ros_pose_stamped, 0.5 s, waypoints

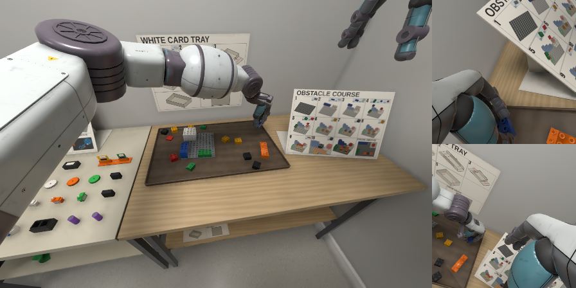R 600 -297 467, 0 0 -100, 100 0 0, 119, tips 21 -14 152, 30 130 154, 6 130 155. L 867 -193 111, 1 0 -100, -73 69 -1, 26, tips 22 -36 153, 29 -82 154, 6 -82 154. Base. Head 2 41. Camera 245 2 506, 75 2 -66, 3 -100 0
right_pose: {position: {x: 0.6003, y: -0.2969, z: 0.4673}, orientation: {x: -0.707, y: -0.707, z: 0.000, w: 0.001}}
right_gripper: {position: 0.1190}
right_thumb: {thumb_x: 0.0213, thumb_y: -0.0136, thumb_z: 0.1519}
right_index: {index_x: 0.0300, index_y: 0.1296, index_z: 0.1536}
right_middle: {middle_x: 0.0057, middle_y: 0.1303, middle_z: 0.1545}
left_pose: {position: {x: 0.8665, y: -0.1930, z: 0.1108}, orientation: {x: -0.396, y: 0.918, z: -0.003, w: 0.004}}
left_gripper: {position: 0.0256}
left_thumb: {thumb_x: 0.0215, thumb_y: -0.0360, thumb_z: 0.1527}
left_index: {index_x: 0.0293, index_y: -0.0824, index_z: 0.1539}
left_middle: {middle_x: 0.0057, middle_y: -0.0816, middle_z: 0.1544}
base: {forward: 0.0000, left: 0.0000, turn_left: 0.000}
head: {pan: 0.032, tilt: 0.720}

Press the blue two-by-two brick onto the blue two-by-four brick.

right_pose: {position: {x: 0.6006, y: -0.2963, z: 0.4675}, orientation: {x: -0.707, y: -0.707, z: 0.000, w: 0.000}}
right_thumb: {thumb_x: 0.0212, thumb_y: -0.0135, thumb_z: 0.1519}
left_pose: {position: {x: 0.7904, y: -0.0124, z: 0.1271}, orientation: {x: -0.582, y: 0.813, z: 0.001, w: 0.000}}
left_gripper: {position: 0.0112}
left_thumb: {thumb_x: 0.0240, thumb_y: -0.0615, thumb_z: 0.1444}
left_index: {index_x: 0.0291, index_y: -0.0668, index_z: 0.1492}
left_middle: {middle_x: 0.0061, middle_y: -0.0720, middle_z: 0.1508}
base: {forward: 0.0000, left: 0.0001, turn_left: 0.000}
